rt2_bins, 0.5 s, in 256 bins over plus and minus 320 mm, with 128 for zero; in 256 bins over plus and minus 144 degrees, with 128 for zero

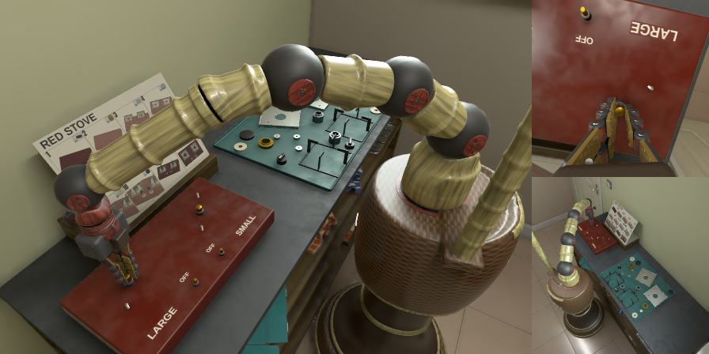R 692 439 108, 0 0 -100, 0 100 0, 13. Base. Camera 235 768 816, 24 -70 -67, -95 -31 -2

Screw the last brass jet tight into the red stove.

0 128 128 128 128 128 74 255 128 128 128
